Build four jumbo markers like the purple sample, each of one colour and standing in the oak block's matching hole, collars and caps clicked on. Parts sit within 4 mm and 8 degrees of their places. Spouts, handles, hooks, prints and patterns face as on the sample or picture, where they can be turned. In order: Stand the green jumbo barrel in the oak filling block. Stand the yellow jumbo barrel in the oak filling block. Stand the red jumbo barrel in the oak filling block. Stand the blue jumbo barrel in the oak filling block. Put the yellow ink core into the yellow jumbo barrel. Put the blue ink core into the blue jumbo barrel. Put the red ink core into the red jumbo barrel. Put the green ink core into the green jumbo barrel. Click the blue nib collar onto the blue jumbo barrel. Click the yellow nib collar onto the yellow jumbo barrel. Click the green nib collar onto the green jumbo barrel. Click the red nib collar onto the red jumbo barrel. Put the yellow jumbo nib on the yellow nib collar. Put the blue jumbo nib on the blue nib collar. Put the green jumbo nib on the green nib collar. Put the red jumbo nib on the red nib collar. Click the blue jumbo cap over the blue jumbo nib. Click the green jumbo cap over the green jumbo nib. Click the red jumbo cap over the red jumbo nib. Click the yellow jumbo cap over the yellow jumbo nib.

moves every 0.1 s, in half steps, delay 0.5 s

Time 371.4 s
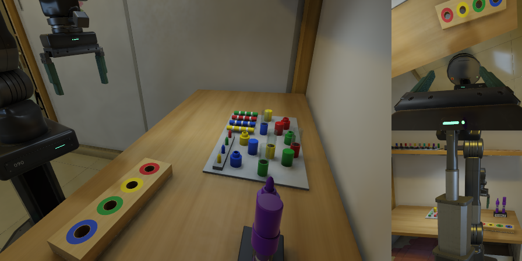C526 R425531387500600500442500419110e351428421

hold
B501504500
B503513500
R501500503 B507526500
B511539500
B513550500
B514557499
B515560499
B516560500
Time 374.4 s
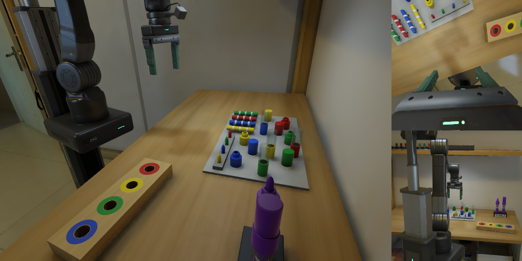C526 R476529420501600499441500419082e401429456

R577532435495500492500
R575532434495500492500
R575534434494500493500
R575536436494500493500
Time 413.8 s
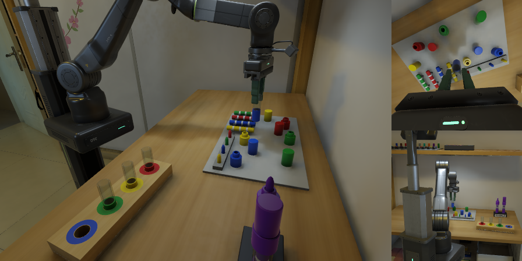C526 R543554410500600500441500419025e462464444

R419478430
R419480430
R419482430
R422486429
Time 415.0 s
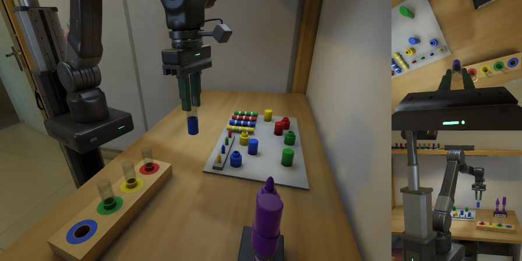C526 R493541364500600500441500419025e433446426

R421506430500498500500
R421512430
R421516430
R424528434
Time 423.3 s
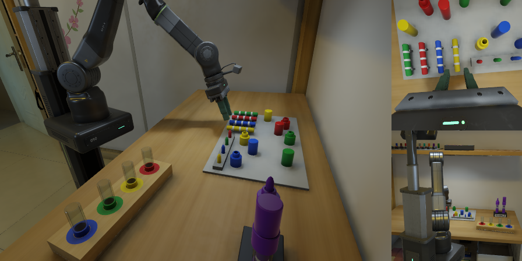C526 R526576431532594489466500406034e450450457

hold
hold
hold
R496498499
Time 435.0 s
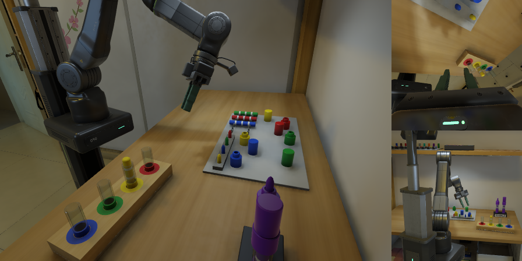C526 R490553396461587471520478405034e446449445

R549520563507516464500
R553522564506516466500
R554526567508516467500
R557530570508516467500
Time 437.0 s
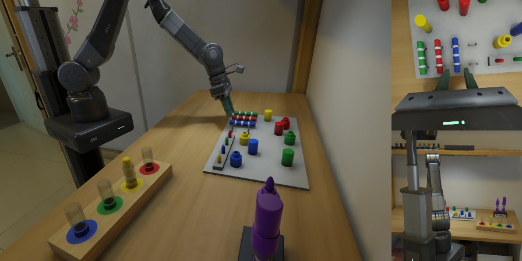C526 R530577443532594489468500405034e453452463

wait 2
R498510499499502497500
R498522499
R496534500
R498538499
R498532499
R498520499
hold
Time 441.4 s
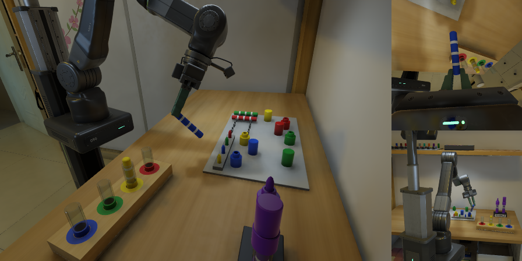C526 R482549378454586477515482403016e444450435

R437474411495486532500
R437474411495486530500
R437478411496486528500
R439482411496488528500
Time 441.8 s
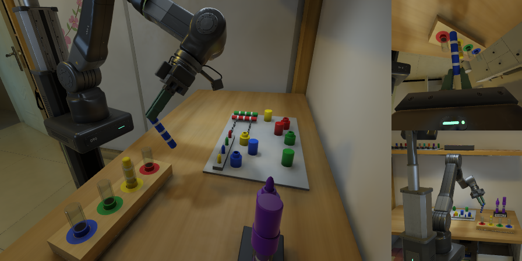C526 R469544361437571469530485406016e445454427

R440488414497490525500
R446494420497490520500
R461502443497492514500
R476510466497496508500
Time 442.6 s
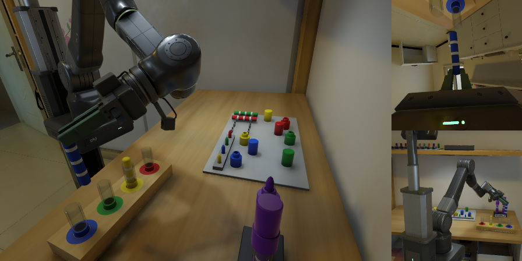C526 R443536322420538453550499413016e441462407

R499504502
hold
hold
hold
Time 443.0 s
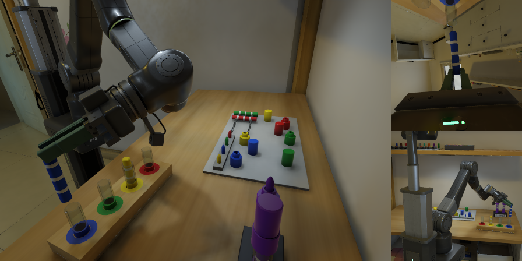C526 R440539317419534451552500414016e441465403

hold
hold
R500498504
hold
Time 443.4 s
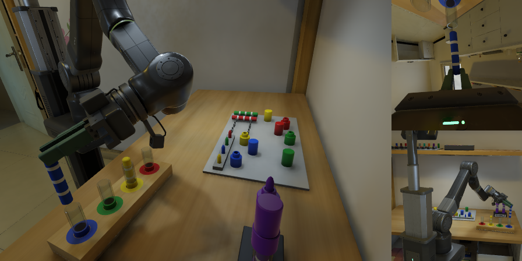C526 R440540318420534452552500414016e441465402

R500498504
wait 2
R499508502
R499520502
R499528502
R499530502
R499542502
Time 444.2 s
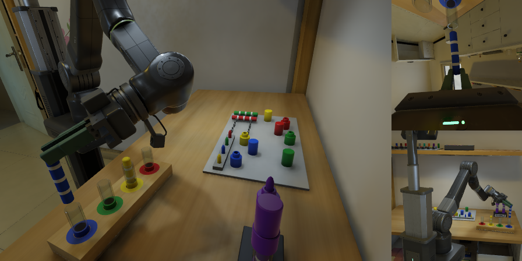C526 R441540318420534452552500414016e441465403

R499556502
R499562502
R499558502
R499548502
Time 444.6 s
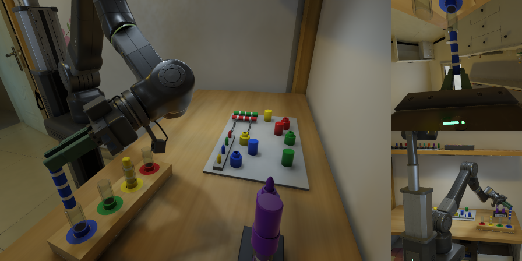C526 R441543318419534452551500414016e442467402

R499536502501500498500
R499524502
R499514502
hold
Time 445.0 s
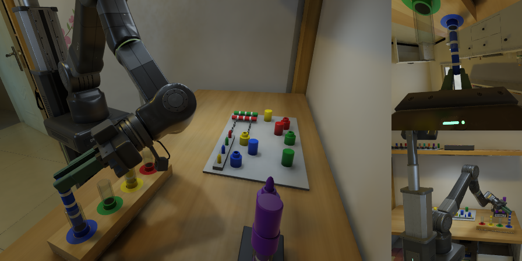C526 R441555318419534452551500414016e446473398

hold
hold
R499498502500500500514
hold
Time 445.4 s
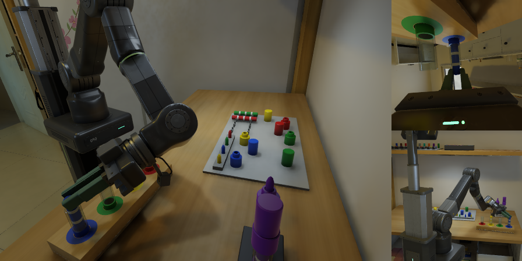C526 R441563318420535452551500414016e448478396

hold
hold
hold
hold
hold
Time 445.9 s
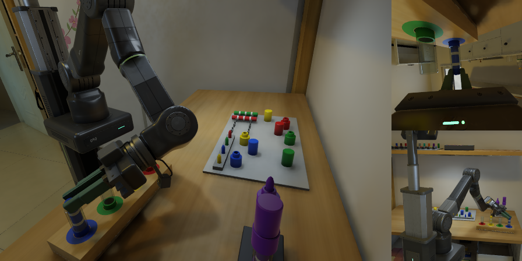C526 R441564318420535452551500414016e448479396

hold
hold
R499478502500500500504
R500460504
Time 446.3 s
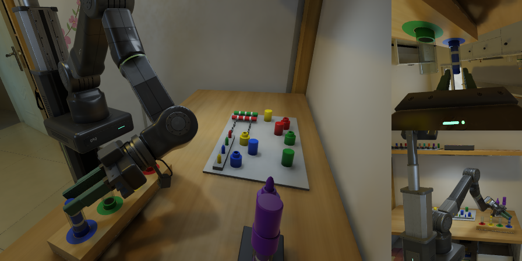C526 R441564318420535452551500414030e448479396

R511450523500502496500
R525454543500504489500
R542462566501508485500
R552476585502510482500
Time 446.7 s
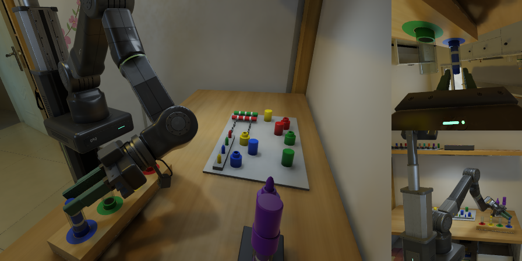C526 R441564318420535452551500414030e448479396

R559488594502512477500
R560494597503512475500
R560500597503514474500
R560504599504514472500
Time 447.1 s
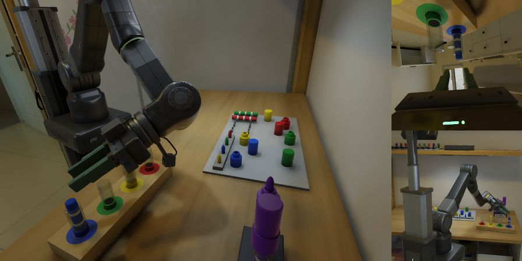C526 R445554324421539453550497413034e447472401

R560506597503516469500
R560508597504516467500
R563510596504516467500
R563512596504518465500
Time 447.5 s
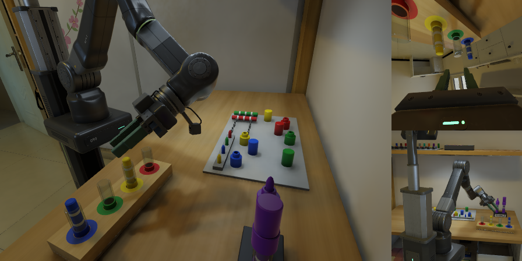C526 R457552344425553460542491409034e450464414

R561514595504518465500
R562512593504516465500
R562514593504516465500
R562514591504518465500
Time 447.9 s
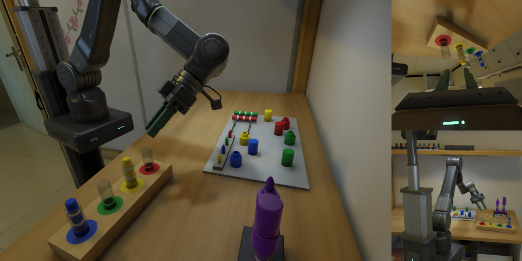C526 R471554365435569469529485405034e451459426

R564514592506518466500
R564514592505516463500
R563516594504516465500
R563516594504516465500
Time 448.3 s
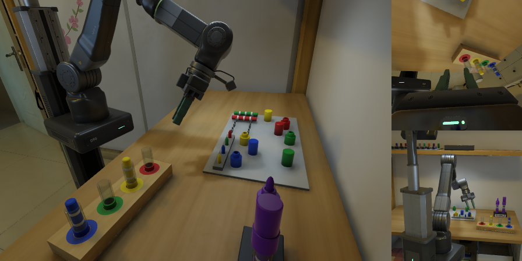C526 R485557385451584478513482402034e450454436

R566516593504516467500
R564516592504516467500
R562520591505514470500
R563520589504512472500
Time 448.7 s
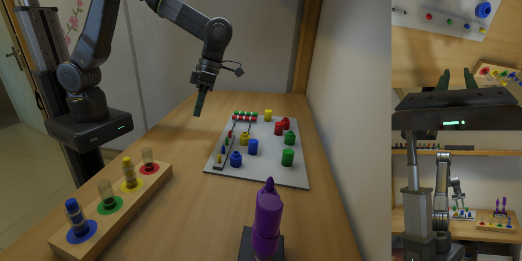C526 R498560405472595486496484401034e448450445

R563522589503512474500
R561524589503512474500
R556528585502510477500
R551528576502508482500
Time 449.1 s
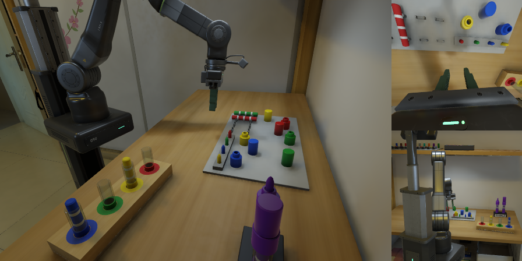C526 R513564426493599490481489402034e447449454

R538528554503504486500
R522526532502502490500
R508520514
R500512504
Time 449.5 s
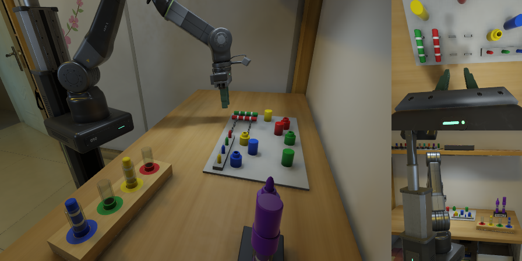C526 R526569445511599492471496404034e450450462

R498506499
R497504497
R497504497
hold
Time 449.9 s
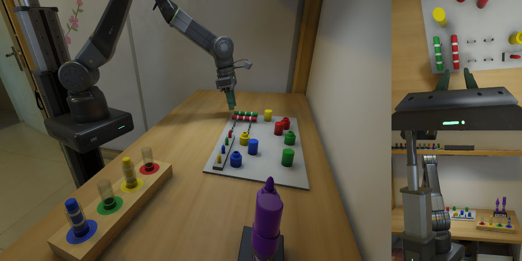C526 R534575456519598493468499405034e455454469

hold
hold
hold
hold
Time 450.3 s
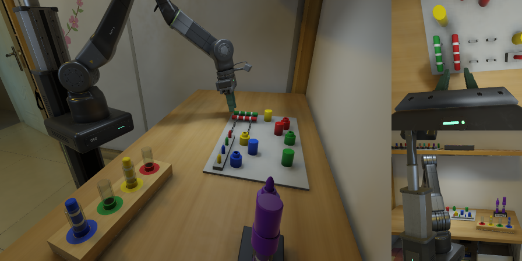C526 R534577456520598493468500405034e456456469

R496498499
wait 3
R499510497500502500500
R499522497
R501532498502502501500
R500532500
R498528499
R497518501
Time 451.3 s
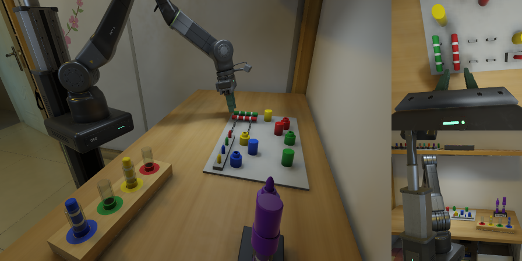C526 R534578455520598493468500405034e456456469

R498508499
R496502499
hold
R497498501500500500478
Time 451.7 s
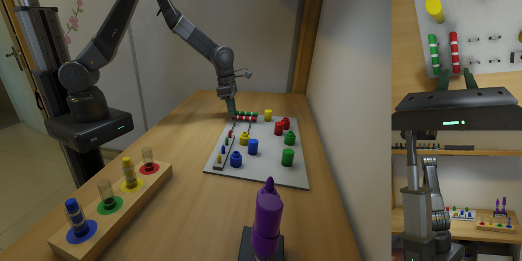C526 R534584455519598493467500406034e460459469

hold
R498498499
hold
hold
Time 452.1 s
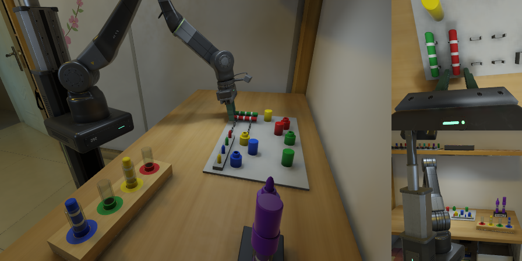C526 R534587455519598493467500406034e461461469

hold
hold
R498498499501500498494
hold
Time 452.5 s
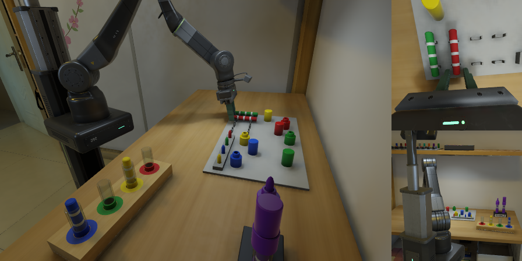C526 R534587455519598493467500406022e461461469

hold
R496480499497500501500
R493458495499498504500
R482438480496492511500
R467432462495488519500
R455434449493486525500
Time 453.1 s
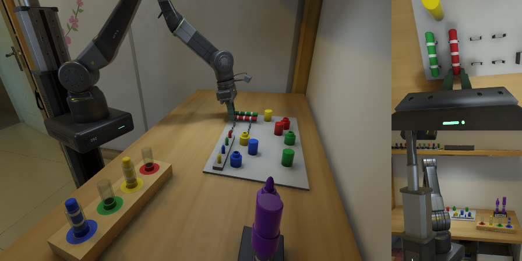C526 R534587455520598494467501406016e461461469

R447442442492484529500
R446450439491482531500
R447458440491482531500
R451462443490482533500
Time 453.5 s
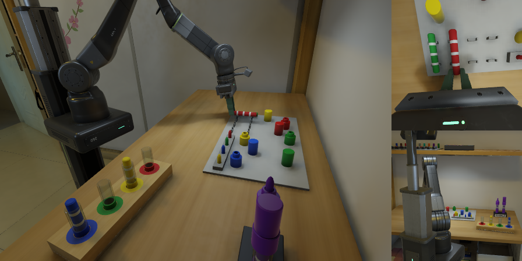C526 R532579453516598492469498405016e457457468

R452466444490482533500
R452468446491482531500
R452470446491482531500
R454470447491482531500
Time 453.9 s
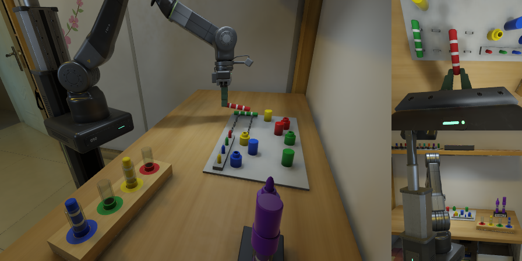C526 R522567442497599488482488402016e452452463

R455472447491482531500
R455472447491482531500
R455470447490482533500
R457472448490480533500
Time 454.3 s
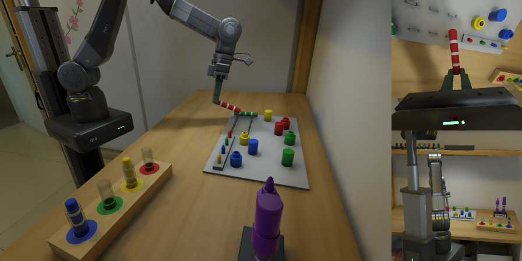C526 R512560430477595480500479402016e452452459

R457474448491480531500
R455474447491482531500
R455472447489482530500
R456472445489482530500
